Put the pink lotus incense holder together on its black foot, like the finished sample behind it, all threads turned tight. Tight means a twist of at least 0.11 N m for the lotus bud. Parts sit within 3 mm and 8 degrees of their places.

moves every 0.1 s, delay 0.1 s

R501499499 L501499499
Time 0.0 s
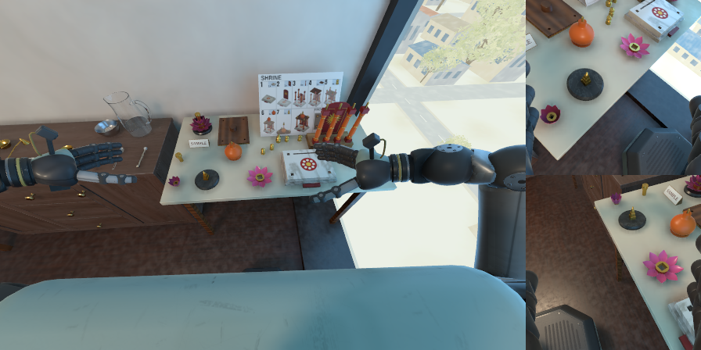C555 R535590316414545523524498597126t500425645i523574647m500574647r477574647e623607254 L405593323567553552568485428126t500576645i523426647m500426647r477426647e363578215

R501498499 L501497499
R500493499e500494500 L501492499e500493500
R500486499e499486499 L500486499e500486500
R501480498e499480499 L500480499e500479500
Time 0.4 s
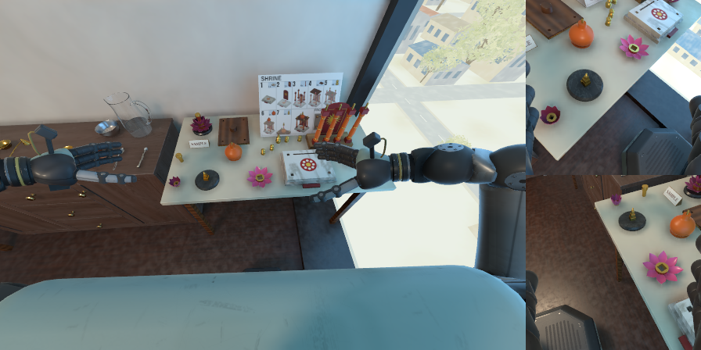C555 R535590316414545523524498597126t500425645i523574647m500574647r477574647e623607254 L405593323567552552568485428126t500576645i523426647m500426647r477426647e363579215

R501476498e501477501 L501475498e499477501
R501473499e502476504 L501472498e499477502
R501474499e502476504 L501473499e499478502
R501477499e501478502 L501477500e499478501
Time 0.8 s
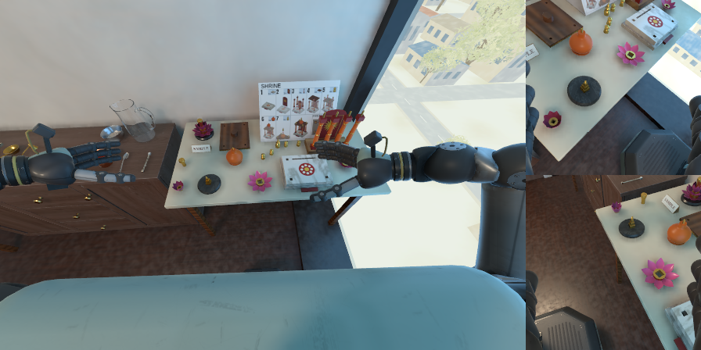C555 R535589316414545523524498597126t500425645i523574647m500574647r477574647e623608255 L405591323567552552568485428126t500576645i523426647m500426647r477426647e362579215

R500481499e500481499 L500481499e500480500
R500480499e499481499 L500481498e500480500
R501478498e500479500 L501478498e500479500
R501478498e500479500 L501478499e500479500
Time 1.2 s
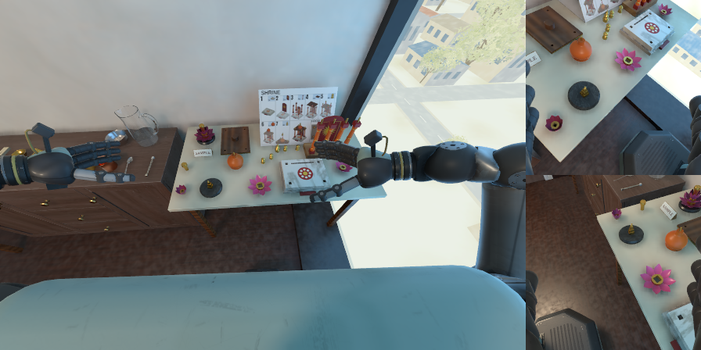C555 R535589316414545523524498597126t500425645i523574647m500574647r477574647e623606255 L405591323567552552568485428126t500576645i523426647m500426647r477426647e362578215

R501479499e500479500 L501478499e500478500
R501480499e499480499 L501479499e500479500
R500479499e500479499 L500479499e500479500
R500480499e500480499 L500480499e500479500
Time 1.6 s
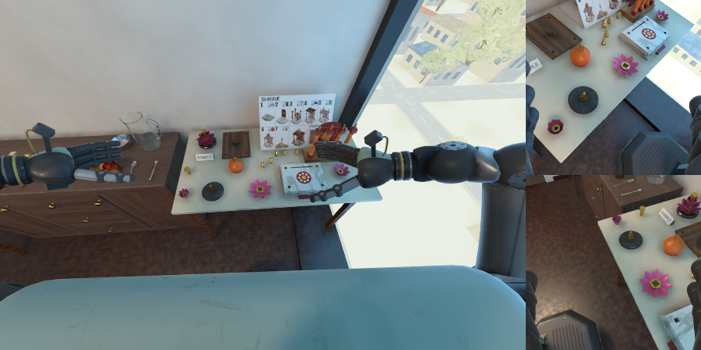C555 R535589316414545523524498597126t500425645i523574647m500574647r477574647e623606255 L405591323567552552568485428126t500576645i523426647m500426647r477426647e362578215

R501483499e498482497 L501483498e500480499
R501489498e498488496 L501489498e501485499
L501495499
hold
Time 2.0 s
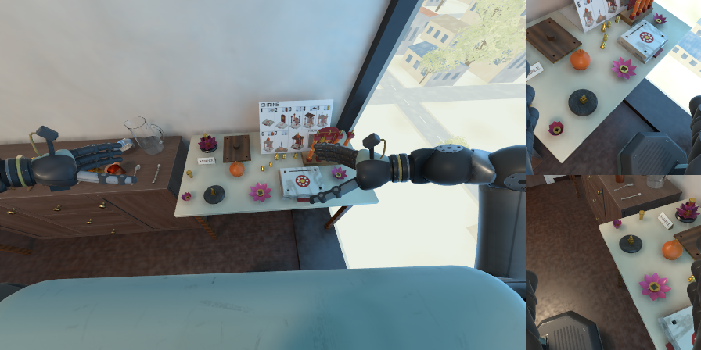C555 R535591316414545523524498597126t500425645i523574647m500574647r477574647e623607253 L405593323567553552568485428126t500576645i523426647m500426647r477426647e363579215

hold
hold
R501499499
B501501501
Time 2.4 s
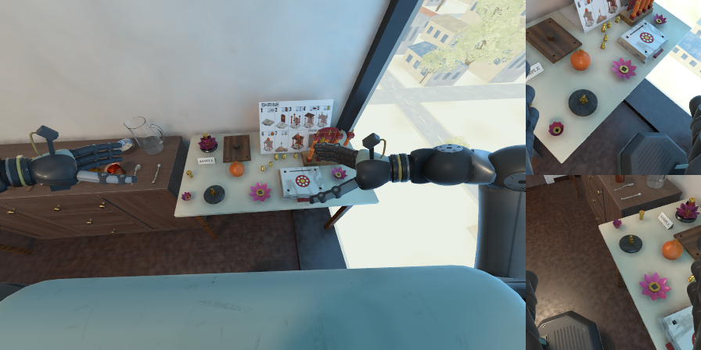C555 R535590316414545523524498597126t500425645i523574647m500574647r477574647e623607253 L405593323567553552568485428126t500576645i523426647m500426647r477426647e363579215

B507507504
B517517509
B527528514
B534536518
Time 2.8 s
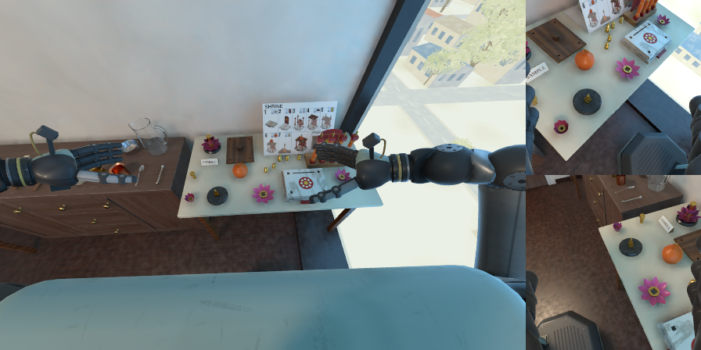C555 R534590317413544523524498597126t500425645i523574647m500574647r477574647e620607256 L404592324567553553568486428126t500576645i523426647m500426647r477426647e360579217

B539542521
B541544522
B539542521
B536538520
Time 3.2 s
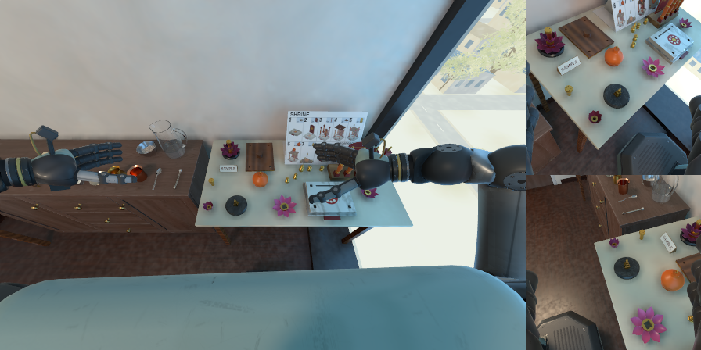C555 R535590316414545522524498597126t500425645i523574647m500574647r477574647e624607252 L405593323567552552568485428126t500576645i523426647m500426647r477426647e364578214

B529530516
B521522512
B510511506
L504497496
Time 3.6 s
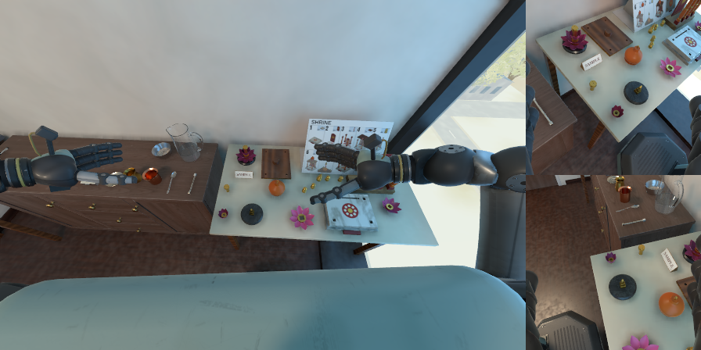C555 R536590315414545522524498597126t500425645i523574647m500574647r477574647e625607251 L406593322567552552568485428126t500576645i523426647m500426647r477426647e365579213

hold
hold
hold
hold
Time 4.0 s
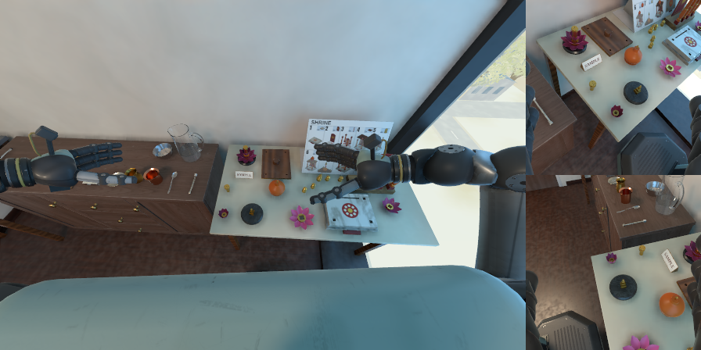C555 R535590316413545523524498597126t500425645i523574647m500574647r477574647e622607254 L405593323567553552568486428126t500576645i523426647m500426647r477426647e362579216

hold
hold
hold
hold
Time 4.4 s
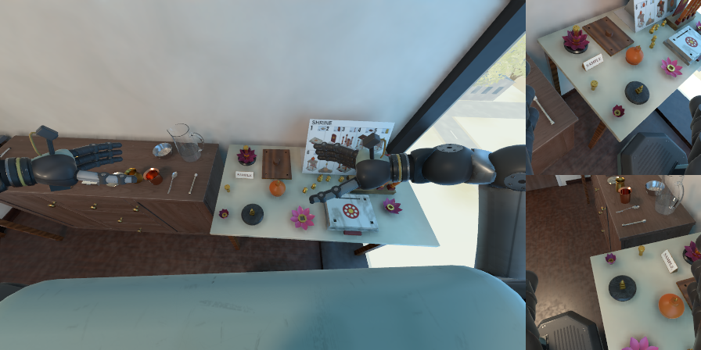C555 R535590316414545523524498597126t500425645i523574647m500574647r477574647e623607253 L405593323567552552568485428126t500576645i523426647m500426647r477426647e363579214

hold
Ri500503499r500503499
Ri500511495r500511495
Ri500517491r500517491
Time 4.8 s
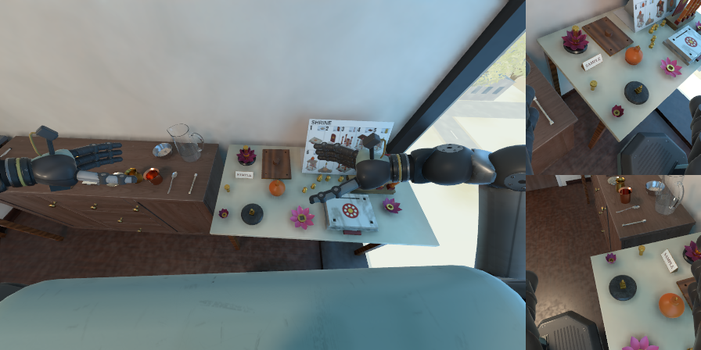C555 R535590316414545523524498597126t500425645i523577646m500574647r477577646e623607254 L405593323567553552568485428126t500576645i523426647m500426647r477426647e363579215

Ri500519489r500519489
Ri500517489r500514491
Ri500512491r500512491
Ri500509493r500509493
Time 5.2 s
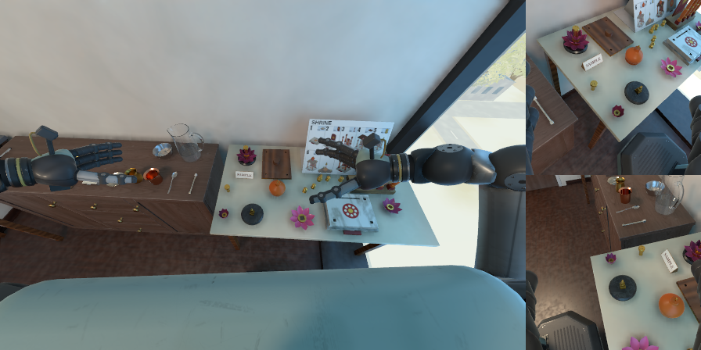C555 R535590316414545523524498597126t500424645i523597633m500574647r477596635e623607254 L405593323567552552568485428126t500576645i523426647m500426647r477426647e363579215

hold
Rr500504497
R502505500500499498500t500504500m500496500e505494499
R503514502499497496500t500507500m500493500e513485497
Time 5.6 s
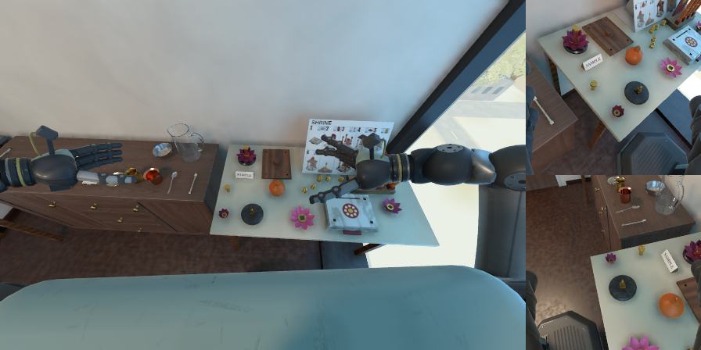C555 R535591316414545522524498597126t500424645i523603629m500574647r477603629e623607253 L405593323567552552568485428126t500576645i523426647m500426647r477426647e363579215

R505524504499495493500t500510500m500490500e521475497
R507533505498493491500t500511500m500490500e525467500
R508540506498493489500t500506500m500499500e526460505
R508547508498492487500t500505502i500498501m500490502r500498501e523457514
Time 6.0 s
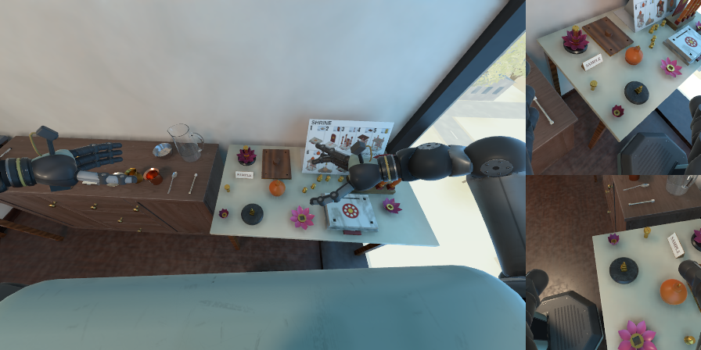C555 R537605319419557513514498599108t500436646i523603629m500562647r477603629e633593254 L405593323567552552568485428126t500576645i523426647m500426647r477426647e362579215

R509550509499493486500t500496499i500499500m500500499r500499500e513467521
R511552509499494486500t500499499i500500499m500497499r500500499e503482523
R511552509499495486500t500502499m500500499r500502499e499491522
R512552509499497486500t500505499e495498521
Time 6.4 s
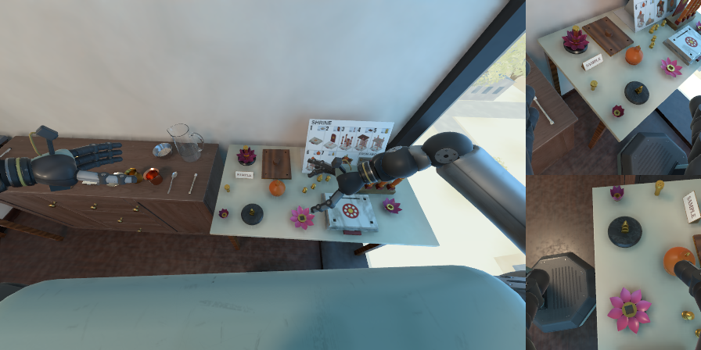C555 R541628323431573503504499600106t500436645i523602629m500559647r477602629e636583263 L405593323567553552568485428126t500576645i523426647m500426647r477426647e363579215

R514553509499499487500t500508501i500500501m500488501r500499501e494503517
R514552508500500488500t500515502i500498503m500475501r500494505e491510513
R512552507500502489500t500499500i500500501m500501500r500499500e488517509
R508553506500505489500t500497499m500509499r500502499
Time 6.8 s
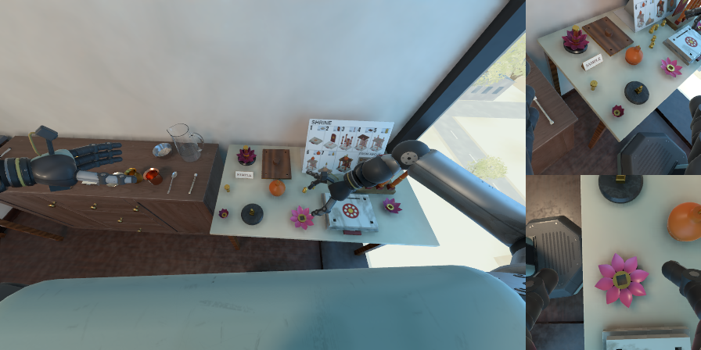C555 R547652327445584502503499600080t500446646i523602630m500544648r477599632e632587269 L405593323567553552568485428126t500576645i523426647m500426647r477426647e363579215

R505553504500506490500i500501499
R503552503499507491500
R501548502499508492500
R499542501500508493500
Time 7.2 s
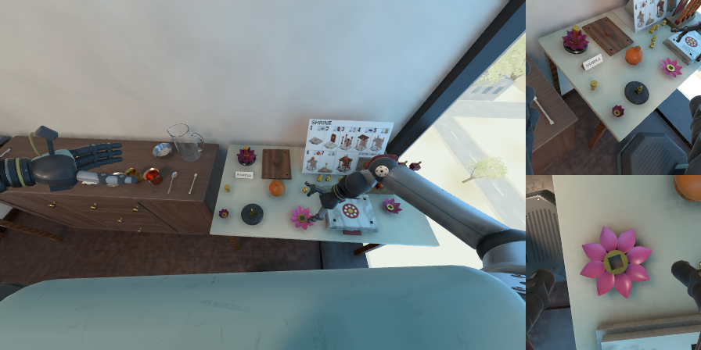C555 R549675329458590506513500599100t500440645i523601630m500558647r477603629e626597270 L405593323567553552568485428126t500576645i523426647m500426647r477426647e363579214

R499536500499507494500
R499531499499506495500
R499524500500505496500
R499518500500504497500
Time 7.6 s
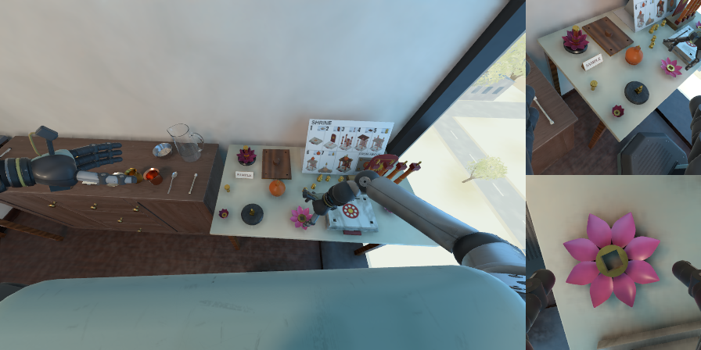C555 R548689329465593508522500598100t500440645i523601630m500558647r477603629e621603270 L405593323567553552568485428126t500576645i523426647m500426647r477426647e363579214

R500511500500503498500
hold
R500500499
hold
hold
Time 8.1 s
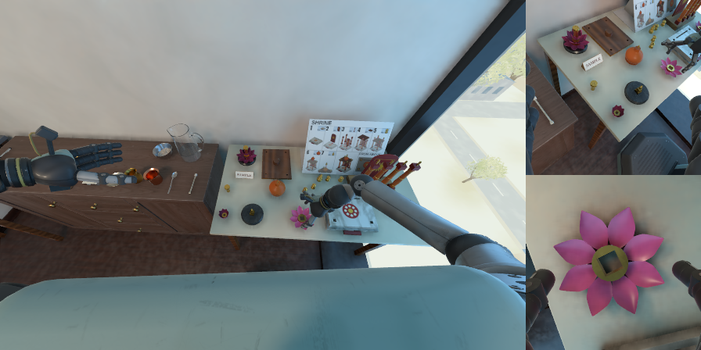C555 R548692330467594509524500597100t500440645i523601630m500558647r477603629e619605270 L405593323567552552568485428126t500576645i523426647m500426647r477426647e363579215

hold
hold
R501499498
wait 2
R501501499
R500508499
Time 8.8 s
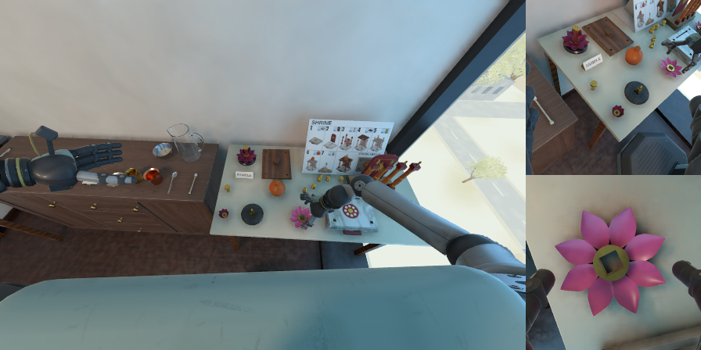C555 R548692329467594509524500597100t500440645i523601630m500558647r477603629e620605270 L405593323567552552568485428126t500576645i523426647m500426647r477426647e363579215

R499516499
R499520498
R500520498
R500517499
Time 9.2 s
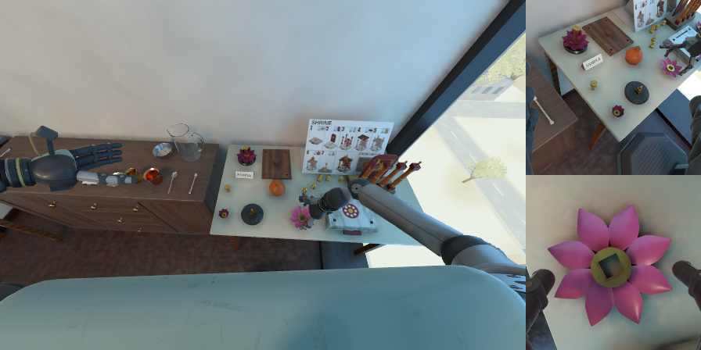C555 R548699329467594508524500597100t500440645i523601630m500558647r477603629e617608269 L405593323567552552568485428126t500576645i523426647m500426647r477426647e363579215

R500512499
R500506499
hold
hold
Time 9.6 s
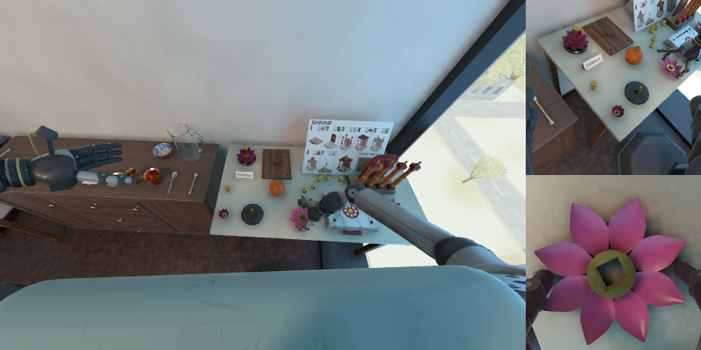C555 R547704329467594509524500597100t500440645i523601630m500558647r477603629e616609269 L405593323567552552568485428126t500576645i523426647m500426647r477426647e363579215

Rt500503500m500499500
R501500499t500506500m500496500
hold
Rm500495500
R501500499t500498500m500495500
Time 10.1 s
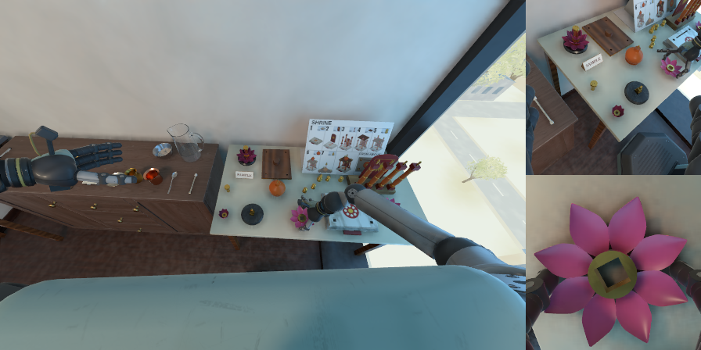C555 R547704329467594509524500597092t500444645i523601630m500554647r477603629e616609269 L405593323567552552568485428126t500576645i523426647m500426647r477426647e363579215

Rm500495500
Rt500499500m500499500
Rt500504501i500499501m500494501r500497503
Ri500497503r500494505
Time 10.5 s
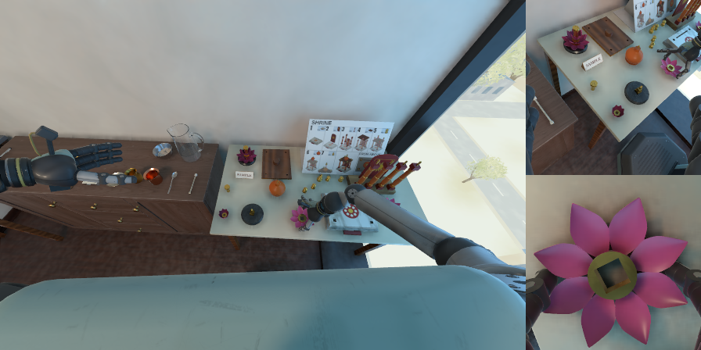C555 R547704329467594509524500597091t500443645i523601631m500551647r477602629e616609269 L405593323567552552568485428126t500576645i523426647m500426647r477426647e363579215

Rt500506500i500495504m500492500r500494505
Ri500495504r500495504
Rt500505500i500496503r500494504
R500499499i500495503r500494504
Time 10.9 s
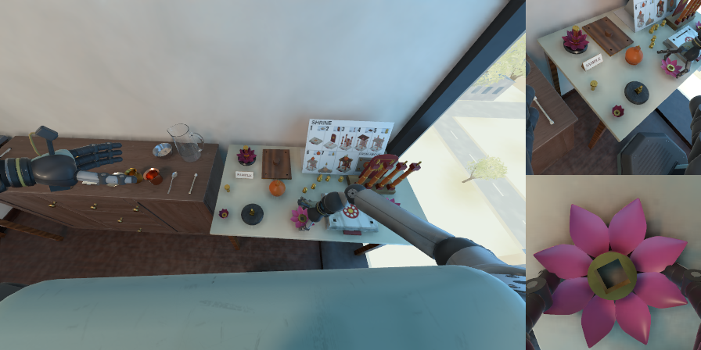C555 R548704329467594509524500597087t500445645i523596635m500549647r477596635e616609269 L405593323567552552568485428126t500576645i523426647m500426647r477426647e363579214

R500499499500500501500i500495503r500494504
Ri500495503r500494504
Ri500494503
hold
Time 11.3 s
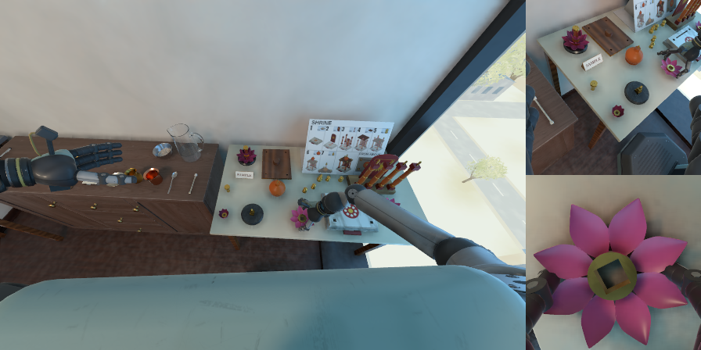C555 R547704329466594508524500597087t500445645i523590639m500549647r477589640e616609269 L405593323567552552568485428126t500576645i523426647m500426647r477426647e363579215

hold
R500492499
R500485499
R498478500
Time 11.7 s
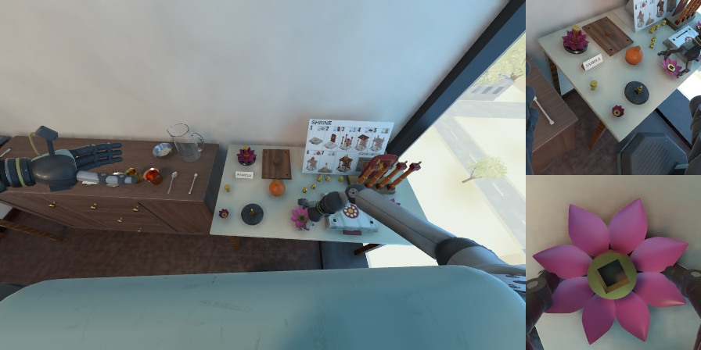C555 R547701329466594508524500597087t500445645i523586640m500549647r477587640e617608268 L405593323567552552568485428126t500576645i523426647m500426647r477426647e363579214

R493474500501499501500
R482473501e500496509
R471476502501499502500
R459481504502498503500
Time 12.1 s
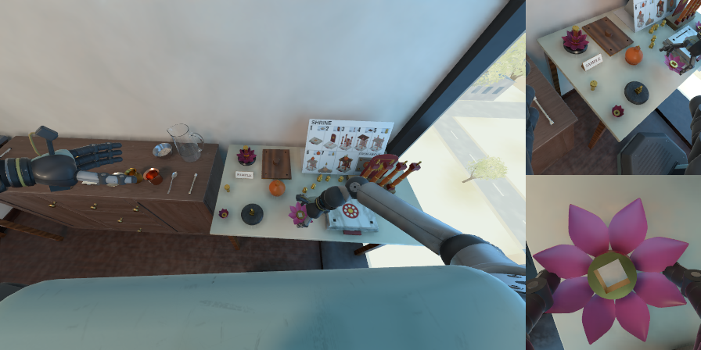C555 R539690330465593509523499597087t500445645i523586640m500549647r477587640e616607272 L405593323567552552568485428126t500576645i523426647m500426647r477426647e363579215

R451487504502498503500
R446488504502500503500
R445487504502502503500
R445485504501504502500
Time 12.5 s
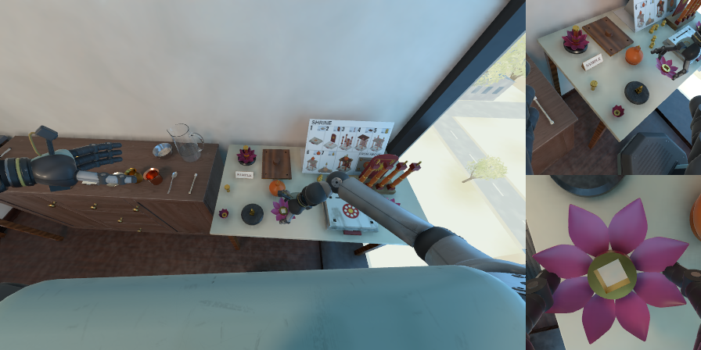C555 R517685331461591512523497597087t500445645i523586640m500549647r477587640e605614277 L405593323567553552568485428126t500576645i523426647m500426647r477426647e363579214

R448485503499507500500
R453487503498510498500
R458491503498512497500
R465495503498513497500
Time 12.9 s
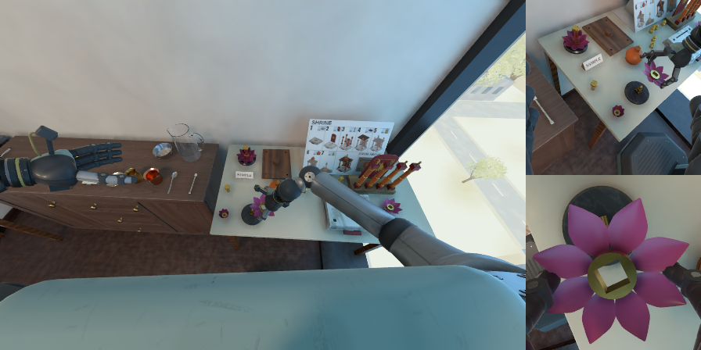C555 R496680333464592515537499593087t500445645i523586640m500549647r477587640e587619285 L405593323567553552568485428126t500576645i523426647m500426647r477426647e363579214

R472500502498513497500e465503513
R481505500498510497500
R490507499498507497500
R497505499499504499500
